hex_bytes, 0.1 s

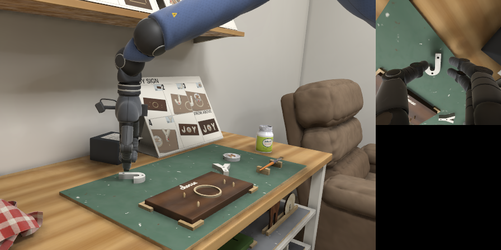R -152 279 859, -2 100 2, -12 -2 99, 45, tips 0 -35 177, 15 33 178, -15 33 178. Base. Camera 345, 1 20 98, 100 -5 0

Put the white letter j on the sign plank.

7FF7FA8068128077F9B3E800800800800800800800800800800800800
